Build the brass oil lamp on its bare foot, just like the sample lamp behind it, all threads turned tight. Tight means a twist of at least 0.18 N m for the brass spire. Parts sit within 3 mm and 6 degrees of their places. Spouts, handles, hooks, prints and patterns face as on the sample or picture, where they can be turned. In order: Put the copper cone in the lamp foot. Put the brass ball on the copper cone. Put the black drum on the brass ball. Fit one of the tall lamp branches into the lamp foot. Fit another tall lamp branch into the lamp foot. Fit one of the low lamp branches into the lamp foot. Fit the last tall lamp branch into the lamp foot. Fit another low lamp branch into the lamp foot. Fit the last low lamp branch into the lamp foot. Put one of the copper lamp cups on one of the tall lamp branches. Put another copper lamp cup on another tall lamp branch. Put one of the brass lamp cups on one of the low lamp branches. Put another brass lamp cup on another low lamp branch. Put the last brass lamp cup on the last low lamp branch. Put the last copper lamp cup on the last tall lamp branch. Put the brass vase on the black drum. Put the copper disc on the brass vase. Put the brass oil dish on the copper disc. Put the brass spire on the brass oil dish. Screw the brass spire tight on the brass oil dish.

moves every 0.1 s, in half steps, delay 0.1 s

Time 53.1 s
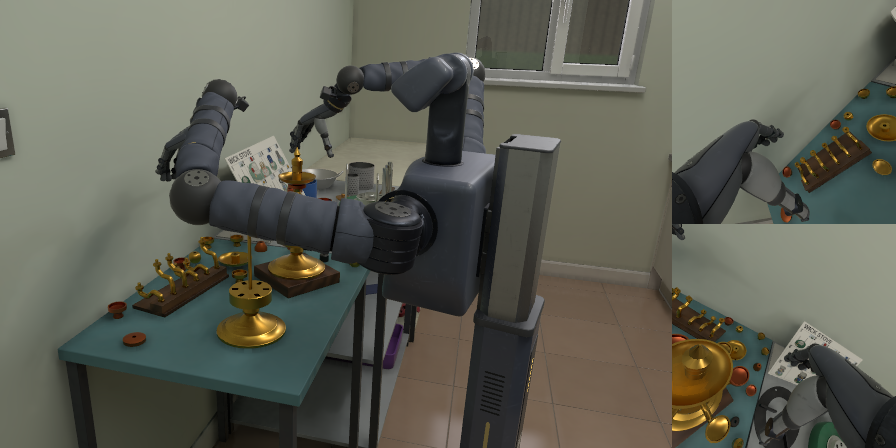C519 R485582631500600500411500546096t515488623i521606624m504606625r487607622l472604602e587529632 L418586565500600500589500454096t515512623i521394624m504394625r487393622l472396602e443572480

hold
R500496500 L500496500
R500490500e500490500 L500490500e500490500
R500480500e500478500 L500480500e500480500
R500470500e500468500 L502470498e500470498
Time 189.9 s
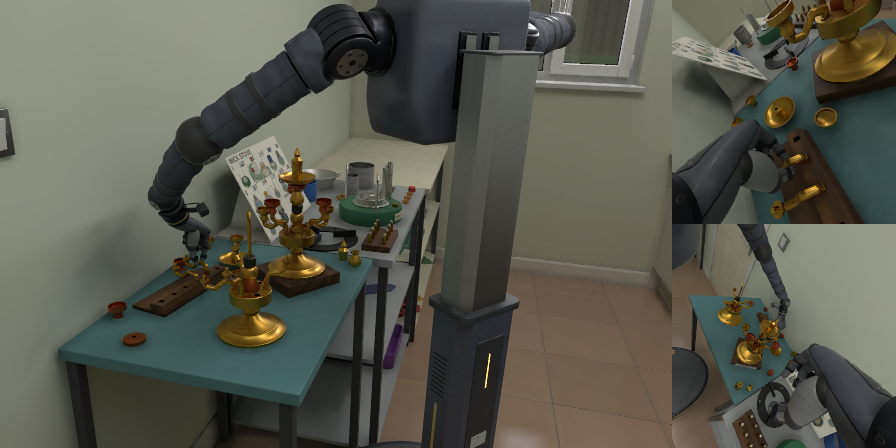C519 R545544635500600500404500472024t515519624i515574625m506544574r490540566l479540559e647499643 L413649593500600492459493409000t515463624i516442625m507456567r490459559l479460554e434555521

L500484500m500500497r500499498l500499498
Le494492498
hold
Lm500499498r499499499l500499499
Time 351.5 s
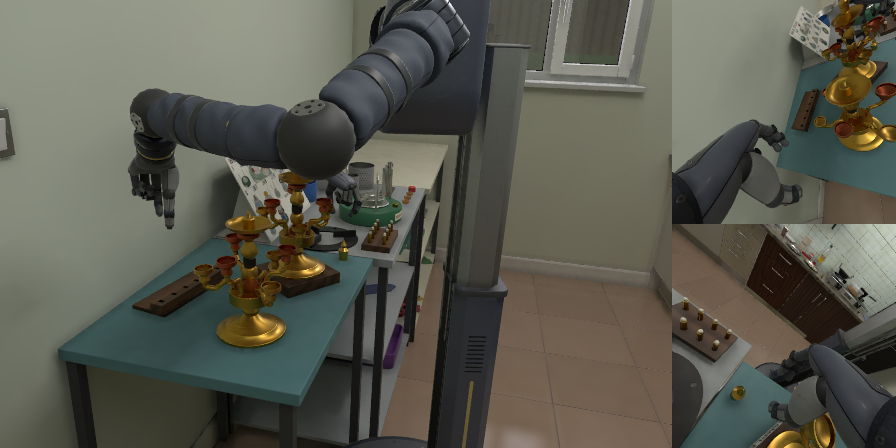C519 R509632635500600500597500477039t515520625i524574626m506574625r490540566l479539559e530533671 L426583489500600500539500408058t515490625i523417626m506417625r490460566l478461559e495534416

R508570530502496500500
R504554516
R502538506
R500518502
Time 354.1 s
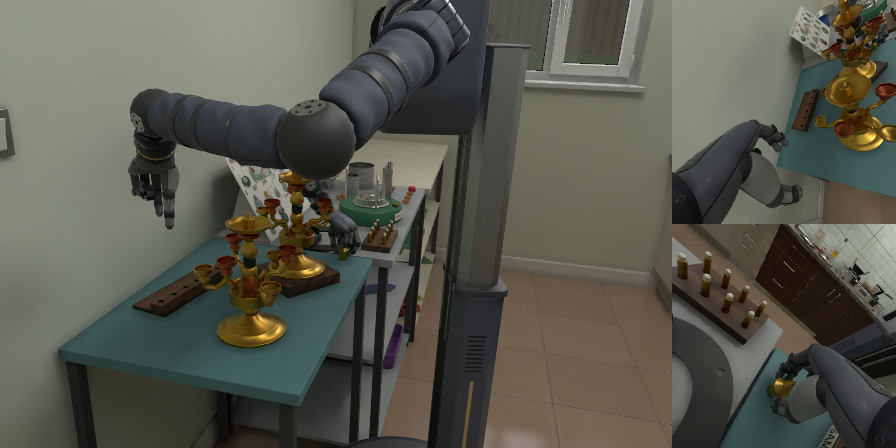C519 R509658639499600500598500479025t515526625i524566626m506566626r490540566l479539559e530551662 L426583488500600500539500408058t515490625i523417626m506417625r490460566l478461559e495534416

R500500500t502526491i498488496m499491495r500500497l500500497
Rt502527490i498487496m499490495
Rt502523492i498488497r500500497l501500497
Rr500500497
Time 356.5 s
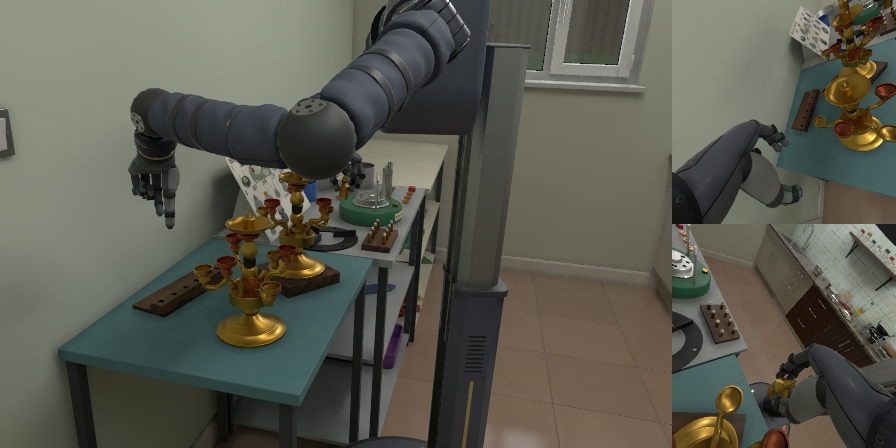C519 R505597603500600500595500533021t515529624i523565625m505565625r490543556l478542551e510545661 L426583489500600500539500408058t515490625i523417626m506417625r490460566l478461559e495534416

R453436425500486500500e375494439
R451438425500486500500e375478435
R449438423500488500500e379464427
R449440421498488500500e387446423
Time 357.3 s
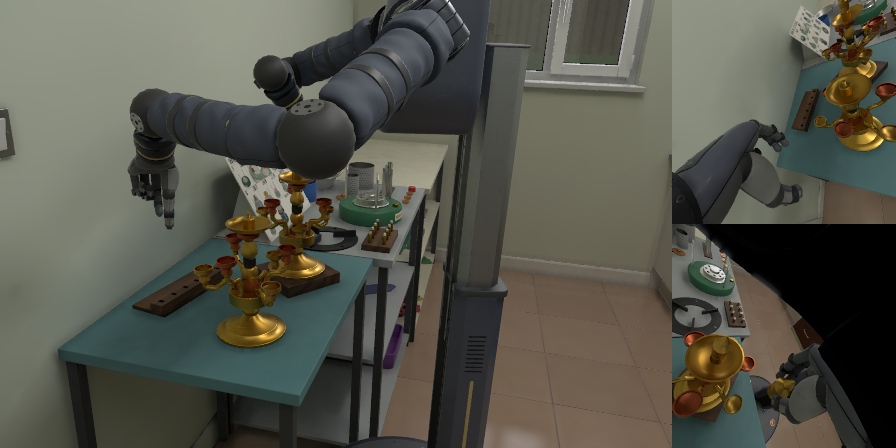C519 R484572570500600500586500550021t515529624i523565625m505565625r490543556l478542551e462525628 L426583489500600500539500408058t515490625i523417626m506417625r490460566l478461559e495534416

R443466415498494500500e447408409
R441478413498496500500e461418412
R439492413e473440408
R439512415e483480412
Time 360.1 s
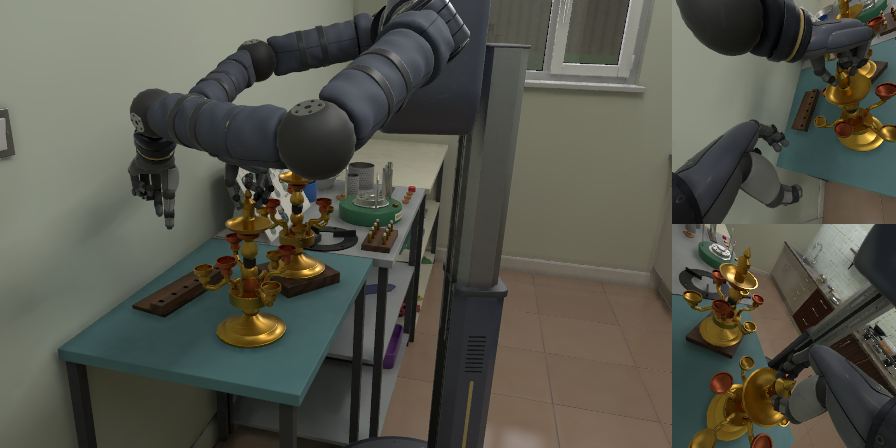C519 R456589531500600504594499534021t515529624i524565625m505565625r490543556l478542551e454521588 L426583488500600500539500408058t515490625i523417626m506417625r490460566l478461559e495534416

R502500502500582500500
R502500502500596500500e505512584
R502500502500602500500
R502500502498604500500e515506598
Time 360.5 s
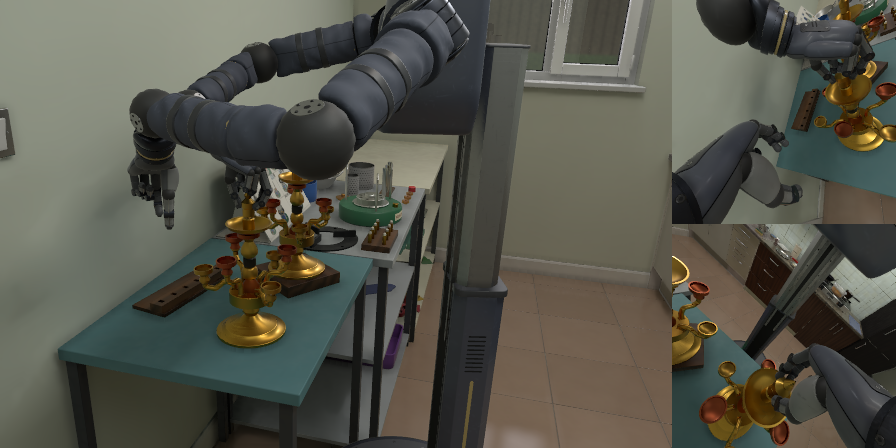C519 R456589531502600503597499474021t514529624i524564625m505565625r490543556l478542551e455523604 L426583489500600500539500408058t515490625i523417626m506417625r490460566l478461559e495534416

R502500502498604500500
R502500502498602500500e525494594
R500500502498596500500
R500500502500590500500
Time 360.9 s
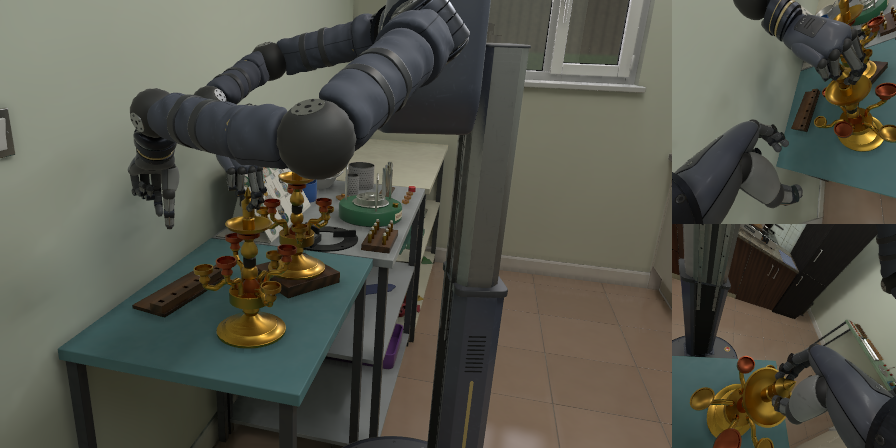C519 R456589531503600501553499415021t514529624i524564625m505566625r490543556l478542551e459522623 L426583489500600500539500408058t515490625i523417626m506417625r490460566l478461559e495534416

R500500502500584500500e513470548
R500500502500576500500
R502500502500570500500e520514532
R504500502500572500500e540574534
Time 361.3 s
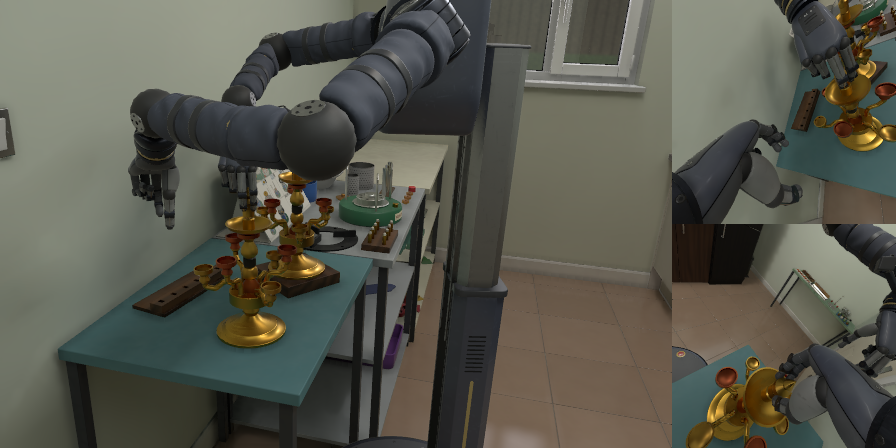C519 R457589531503600499492499400021t513529624i524564625m505566625r490543556l478542551e463520632 L426583488500600500539500408058t515490625i523417626m506417625r490460566l478461559e495534416

R502500502500578500500e554614525
R502500502500584502500t507532487m501484494e554616505
R502500502502594502500
R500500502502602502500i496482493m500483493
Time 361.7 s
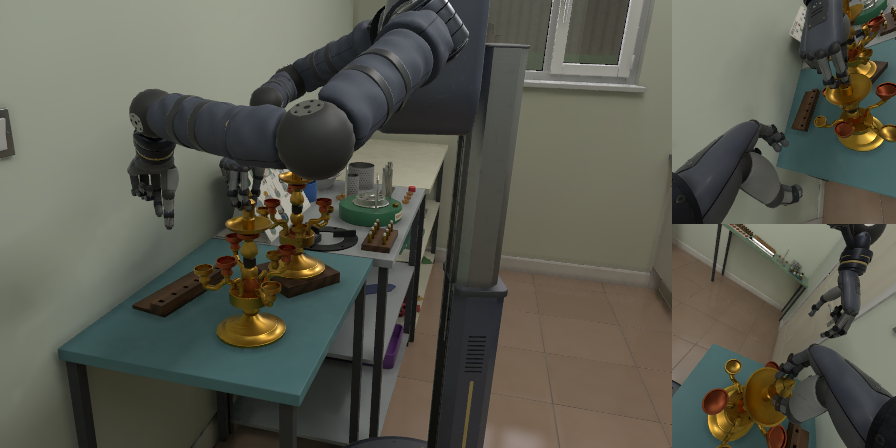C519 R457589531502600497442499419021t513530624i525565626m507567625r490543556l478542551e473542634 L426583488500600500539500408058t515490625i523417626m506417625r490460566l478461559e495534416

R502500500500606500500
R502502502500602500500t505523492i497487495m499488495
R502500502502590500500t501507498i501496499m500497499
R502500502504564500500t499499500i501500500m501501500e505536430
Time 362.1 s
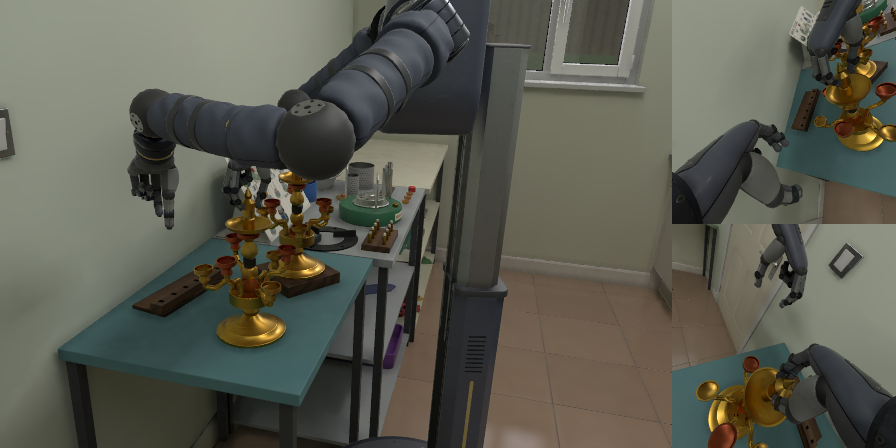C519 R457589531500600495401499484023t514529624i524566626m506568625r490543556l478542551e477557619 L426583488500600500539500408058t515490625i523417626m506417625r490460566l478461559e495534416

R500500502504508502500t499498500i501501500m501502500
R500500502504454502500t499497500i500503500m500503500
R500502504502418500500t500497500i500503500m500504500e487446576
R500502504500400498500i500503500
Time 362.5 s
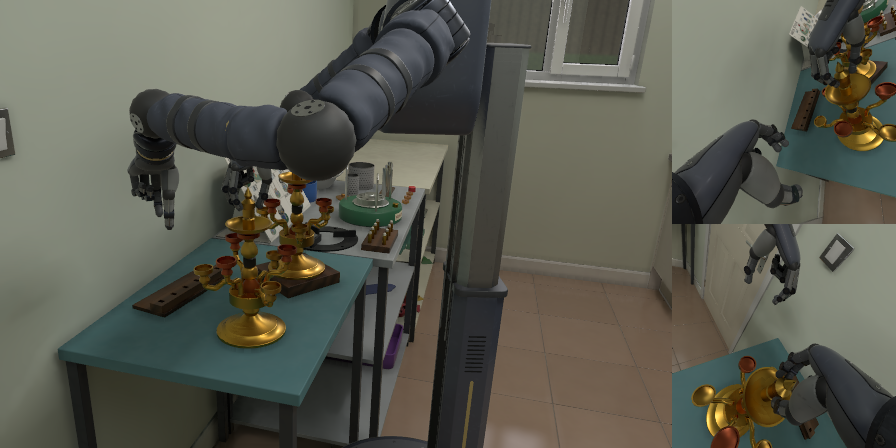C519 R457590531500600497414499449030t513525624i525569626m507572625r490543556l478542551e475553624 L426583489500600500539500408058t515490625i523417626m506417625r490460566l478461559e495534416

R498500504500394498500t500498500m500499500r500499504l500499503 L500500500
R498498500500396500500t501499500i499500500r500499503
R498498498498404500500e466412526
R498498498498414500500r500500502l500500502
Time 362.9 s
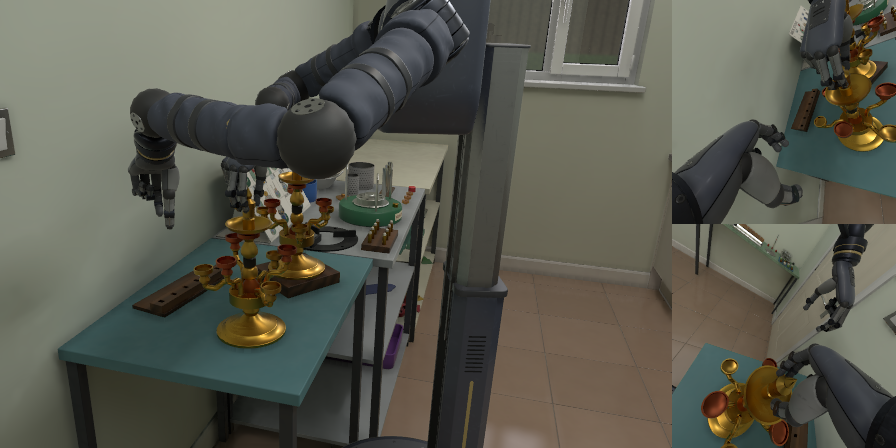C519 R457590531502600498463499407031t514524624i524570626m507571625r490542559l478541553e470536635 L426583488500600500539500408058t515490625i523417626m506417625r490460566l478461559e495534416

R496498500498420500500
R496498502500422500500r500500502 L500498502
R496500502500422500500r500500502l501500502
R500500498500416498500
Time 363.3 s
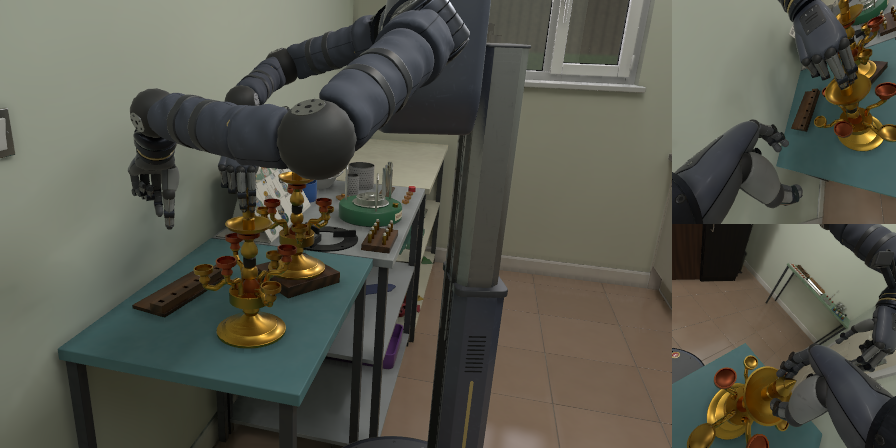C519 R456590532503600500527499404031t514524624i524570626m507570625r490542562l478540556e464526631 L426583489500600500539500408058t515490625i523417626m506417625r490460566l478461559e495534416

R500498498500408498500r500500502
R502498498500402498500m499499500l500499501
R500500498498396500500r500499501
R500500496498394500500r500499501l500499501e471494402
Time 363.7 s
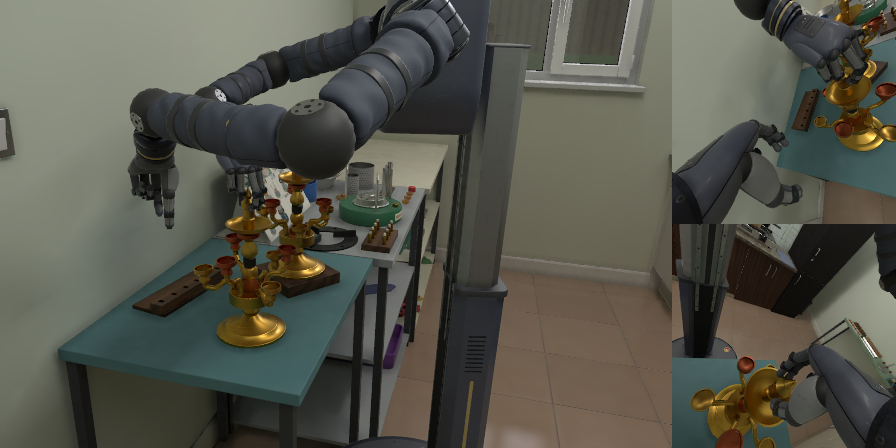C519 R456590531503600501585498447031t514524624i524570626m506570625r490541563l478540557e459529616 L426583488500600500539500408058t515490625i523417626m506417625r490460566l478461559e495534416

R500500498500394500500r500499502l501500501
R500498498502392502500l501500502e481480398
R502500498502392502500t501500500r500500502e485468398
R502500498502402502500t501504500i500494500m500495500 L502500500
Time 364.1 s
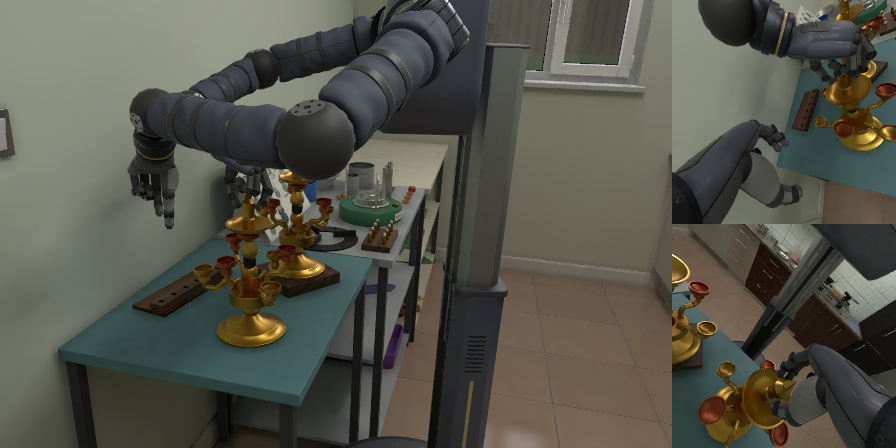C519 R456590531501600503599498514031t515524624i524570626m506569625r490540565l479539559e454524594 L426583488500600500539500408058t515490625i523417626m506417625r490460566l478461559e495534416

R500500500500416500500r500500501
R500500502500442500500t500501500i500495500m500495500
R500500502500474502500t500508498i499496498m500498498r500500499
Rt501520494i498490496m500493496r500500497l500500498
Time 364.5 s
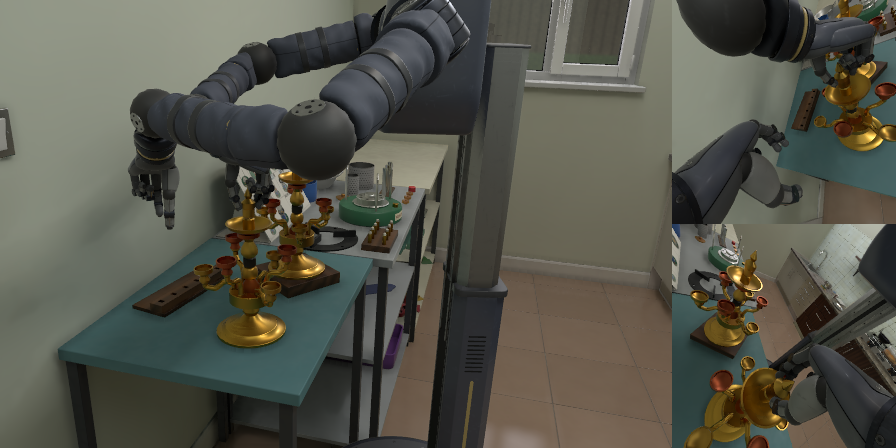C519 R457590531500600503584499554024t516526624i524565625m506565625r490540565l479539559e454522585 L426583488500600500539500408058t515490625i523417626m506417625r490460566l478461559e495534416

Rt502529489i498487495m500489494
Rt502530489i498486495m500488495r500500497l501500497
R500498502500516500500t503530488i498485495m500487495r500500497
R500498502500542500500r500500497l501501498
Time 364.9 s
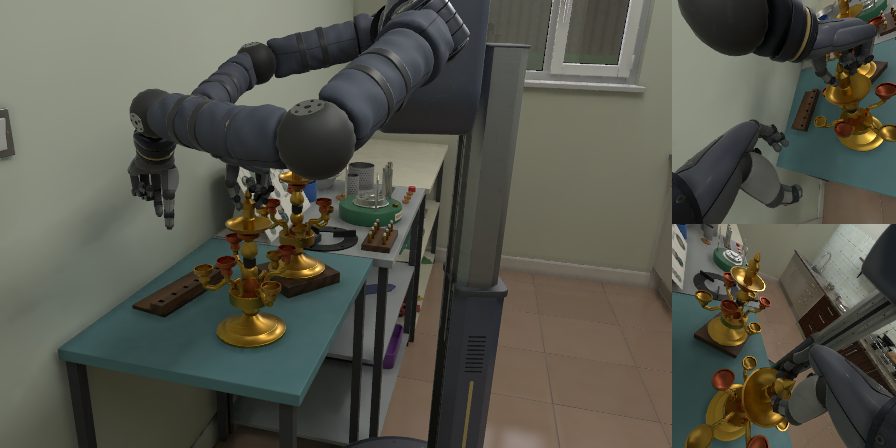C519 R456590531500600503586499550022t515528624i523565625m506565624r490540562l479539556e454523586 L426583488500600500539500408058t515490625i523417626m506417625r490460566l478461559e495534416

R498500502500570500500t503528489i498486495m499488495r500500497l500500498
R498500504500592500500t503526491i498487496l500500498
R500500504500602500500t502523492i498488496m500489496r500501497l500500498
R500500504500606500500t503521493m500490496l500501498e513514598
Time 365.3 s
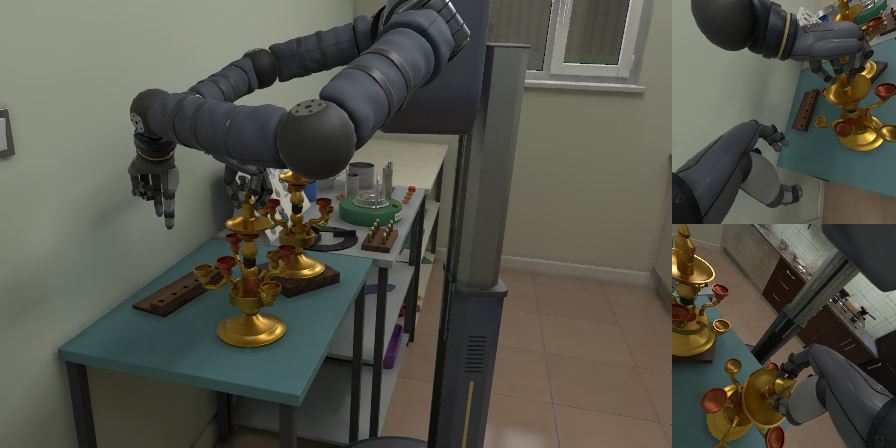C519 R456590531502600503598499481022t514528624i523565625m506565625r490541558l479540553e455527600 L426583488500600500539500408058t515490625i523417626m506417625r490460566l478461559e495534416

R500500504498606500500t503520494i499489497m500491497r500501498l500501498
R500500504498606500500t503519494i499490497e525504602
R500500504500606500500t503518494r499501499l500501499
R500500504500604500500
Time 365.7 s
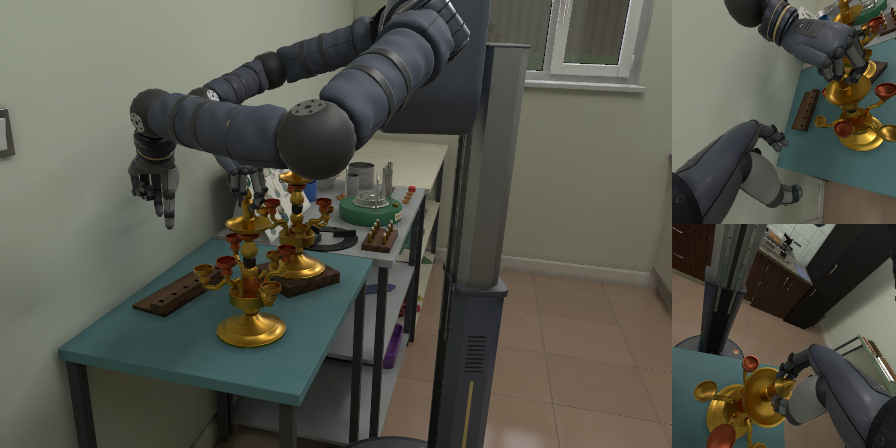C519 R456590531504600502564499423022t514528624i524566625m505566625r490542557l478541551e460528620 L426583488500600500539500408058t515490625i523417626m506417625r490460566l478461559e495534416

R500500504500600502500t503520494i498489497m500490496r500501499
R502500504500590502500t503521493i498488496m500489495r500501499
R502500504498584500500t503522492e532522544
R504500502498584500500t503522493i498487496e552576533
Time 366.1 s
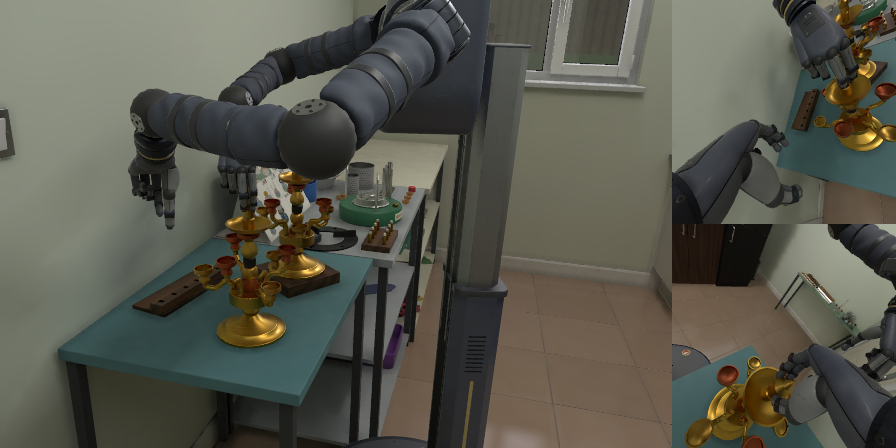C519 R456590531504600499501499400022t515529623i524566625m505565624r490543556l478542551e466529633 L426583488500600500539500408058t515490625i523417626m506417625r490460566l478461559e495534416

R504500502500590502500t503523492e566614513
R502500502502596502500t504524492i498487496m500488496e562610491
R502500502500602502500
R502500500500606502500t503523492
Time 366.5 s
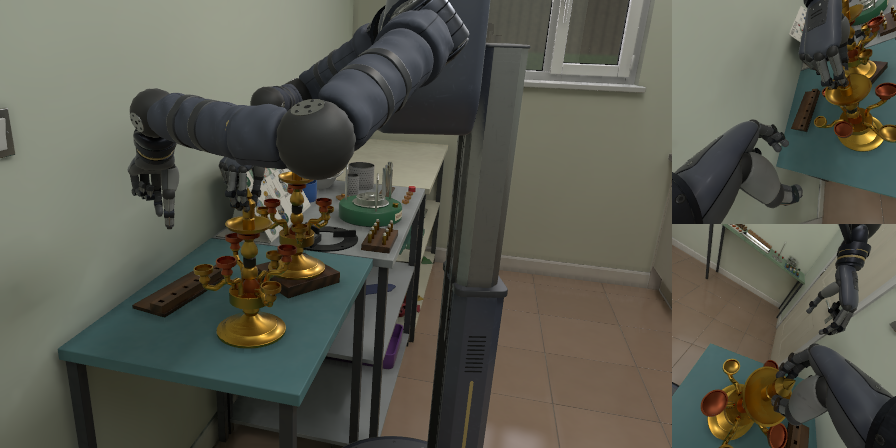C519 R457590531502600497437499422022t515529624i524566625m505566625r490543556l478542551e478550632 L426583488500600500539500408058t515490625i523417626m506417625r490460566l478461559e495534416

R502500500502608502500
R502500500502600502500t501511497i499493498m500494498e517564410
R502500500502586502500t500501500i500500501m500499500
Rt500499500i500502500m500502500
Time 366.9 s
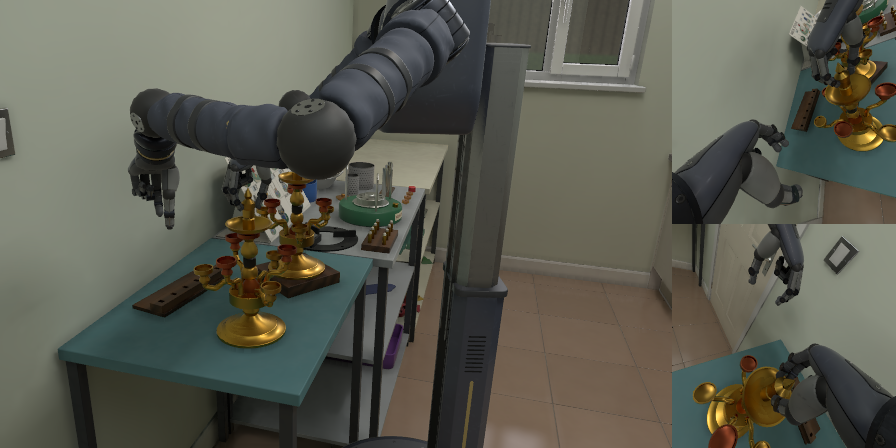C519 R457590531499600496401498483023t515527624i524566625m505566625r490543556l478542551e483564616 L426583488500600500539500408058t515490625i523417626m506417625r490460566l478461559e495534416

R500500502500486500500t500498500i500503500m500503500
R500500502500436500500
R498500504500408500500m500501500e477440586
R500500502500394500500
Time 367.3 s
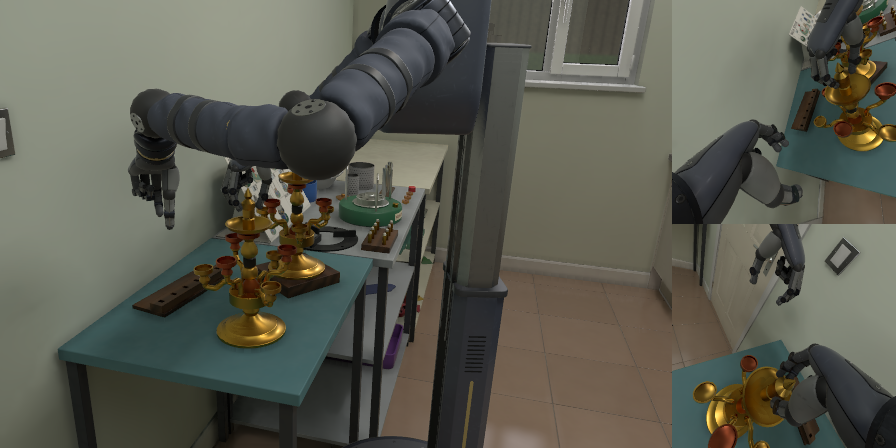C519 R457590531500600497413499451028t515526624i524569625m505569625r490543556l478542551e481558625 L426583489500600500539500408058t515490625i523417626m506417625r490460566l478461559e495534416

R500498500500392500500t500499500r500499502l500499501
R500498498498396498500
R500498498498402498500l500500501e458416524
R498496500498408500500
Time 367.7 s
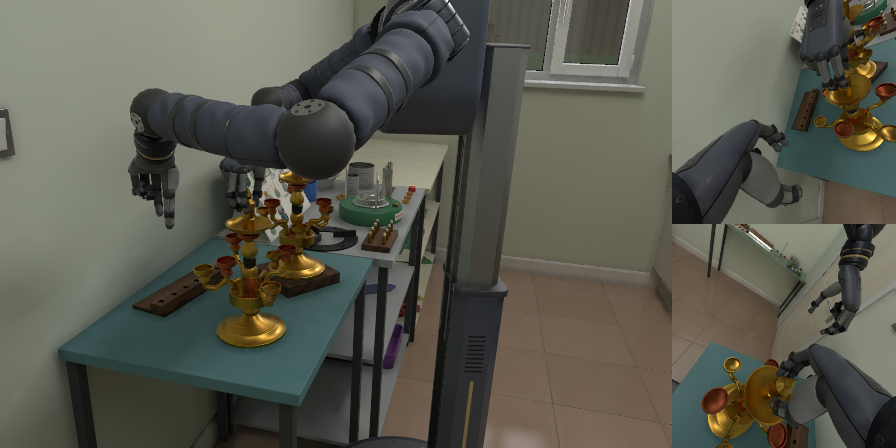C519 R457590531503600499470500404029t515525624i524570626m505569625r490542558l478541552e473542634 L426583488500600500539500408058t515490625i523417626m506417625r490460566l478461559e495534416

R496496502498412500500
R498498500498414498500
R498498498498410498500
R500498498498400500500
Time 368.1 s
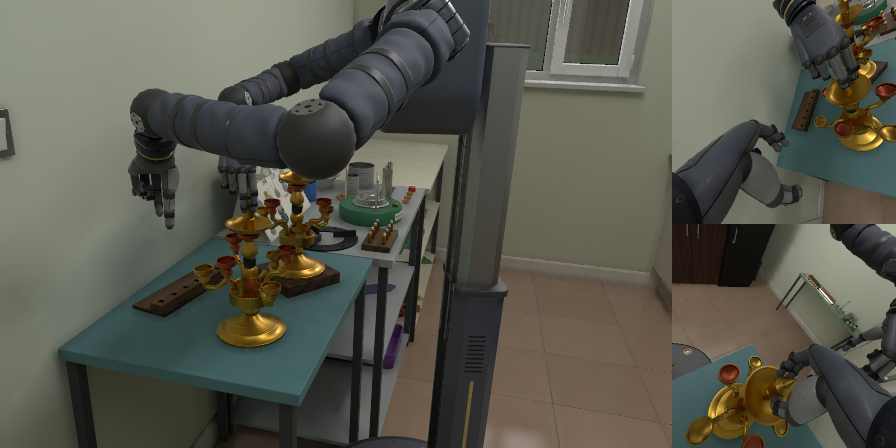C519 R456590532504600501543499410029t515525624i524570626m505569625r490542558l478541552e466534628 L426583488500600500539500408058t515490625i523417626m506417625r490460566l478461559e495534416

R502498498498394500500
R500498498500394500500
R500500498500394500500
R502500498500392500500e469474398
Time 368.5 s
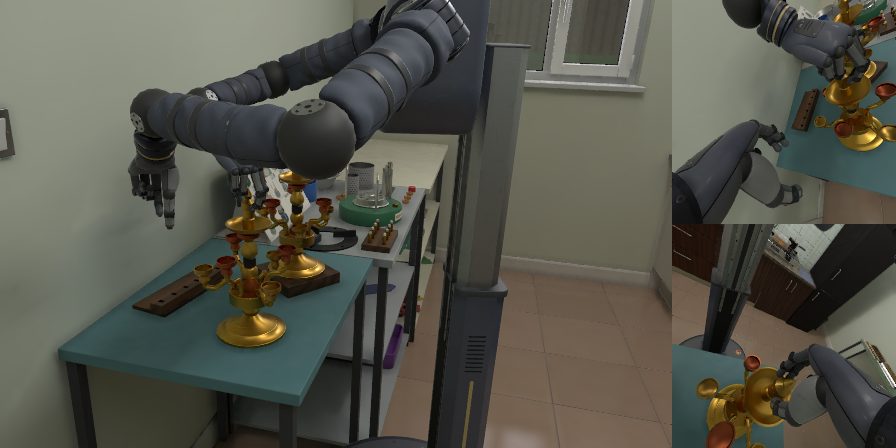C519 R456590531503600502590498457029t515525624i524570626m505569625r490542558l478541552e459534610 L426583488500600500539500408058t515490625i523417626m506417625r490460566l478461559e495534416

R502500498500392500500r500500501l501499501
R500500498500394502500i500499500m501500500r500499506l501498506e483468406
R500500500502404502500t500503501i500494500m501496500r500499508l501498507
R500498500502418502500r500499506
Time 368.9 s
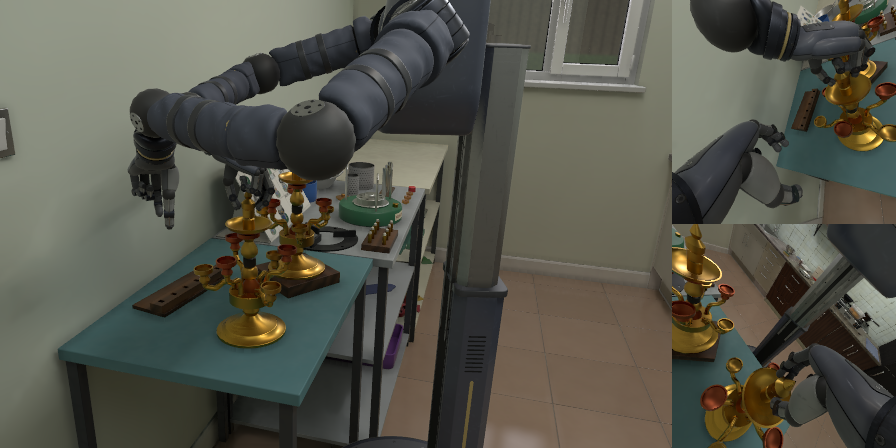C519 R456590531501600503595498532027t515525624i524568626m506568625r490541563l479539557e455527591 L426583488500600500539500408058t515490625i523417626m506417625r490460566l478461559e495534416

R502500500500446500500t500504500m500495500
R500500502500476500500t501507498i499496499m500497499
Rt501519494i498490497m500493497r500500497l500501498
Rt502527490i498486495m499490495l501500497
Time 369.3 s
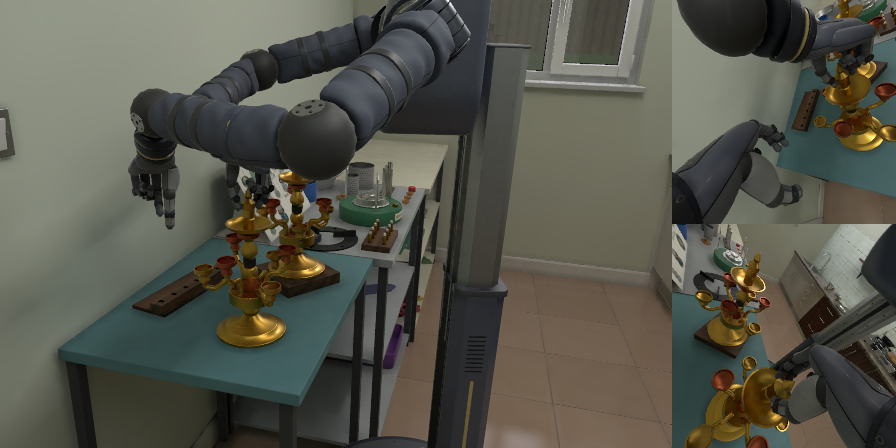C519 R456590531500600503584498554022t515528624i524565626m506566625r490540564l479540558e455526586 L426583488500600500539500408058t515490625i523417626m506417625r490460566l478461559e495534416

Rt502524492i498488496r500500497l501500497
R500500500i498487496m500489496r500500497l501500498e496484498
Rr500500497l500500498e492466494
Rt502522493i498488497m500490497r500500497l500500498e492458494
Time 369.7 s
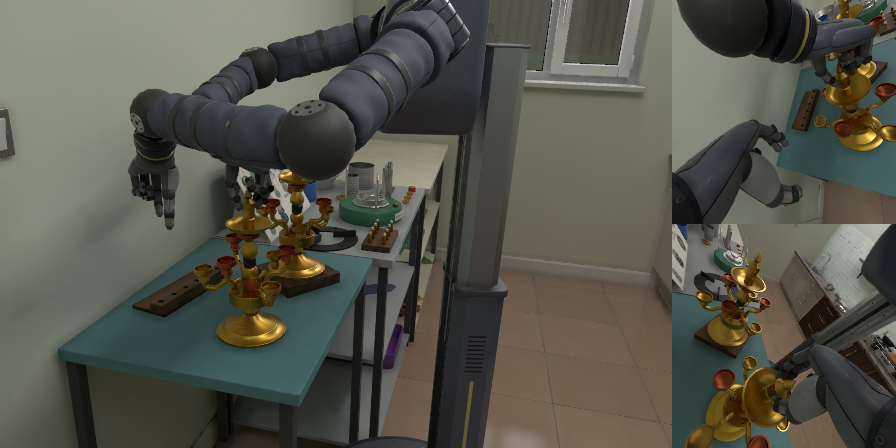C519 R456590531500600503584498554022t515528624i524565625m506565625r490540561l479539555e454523585 L426583488500600500539500408058t515490625i523417626m506417625r490460566l478461559e495534416

Rm500491497r500500497l500500498e492458488
Rt501519494i498489497l500501498
Rt501518495i498490497m500492497r500501498l500501498
Rt501516495m500493497l500501498
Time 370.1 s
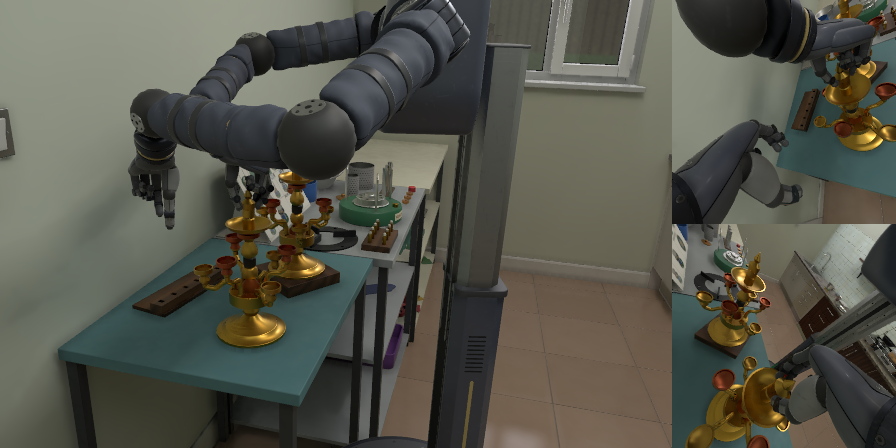C519 R456590531500600503584498554022t515528624i524565626m506566625r490541557l478541552e454517584 L426583488500600500539500408058t515490625i523417626m506417625r490460566l478461559e495534416

Ri499491497r500501499
Rt501515496r499501499l500501499
R500500500500504500500t501516496
R500500502500526500500t501518495i498490497m500492497r500501499
R500500502500554500500t501519494r500501499
R500500502500578500500r500502499e503532564
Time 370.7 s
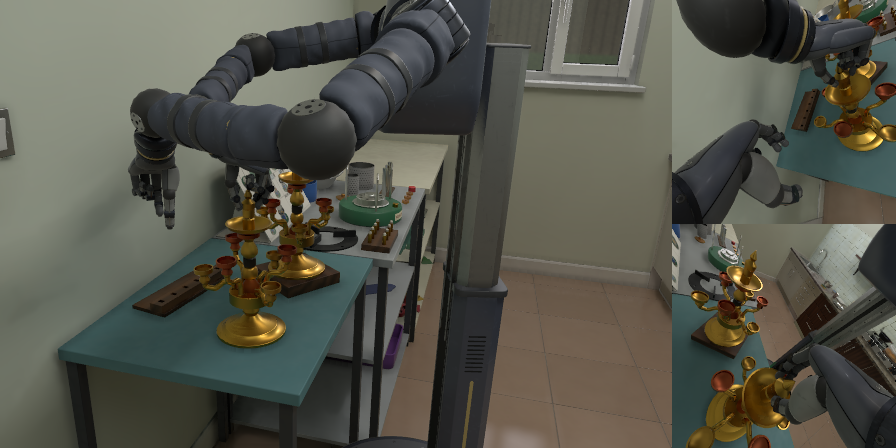C519 R456590531500600504591498542022t514528624i524565625m507566625r490542556l478541551e453519588 L426583488500600500539500408058t515490625i523417626m506417625r490460566l478461559e495534416

R500500502500596500500
R500500502498604500500
R500500502498606500500t503519494m499491497e515510604
R500500502500606500500
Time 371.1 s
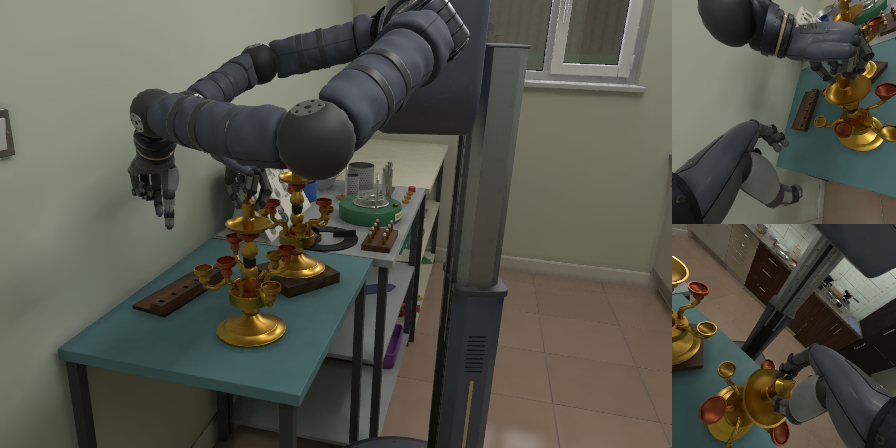C519 R456590531502600502596498473022t513528624i524565625m507566625r490543556l478542551e455524607 L426583488500600500539500408058t515490625i523417626m506417625r490460566l478461559e495534416

R500500502500606500500t504519495
R500500502500604500500e525490588
R500502502500600502500
R500502502500590502500
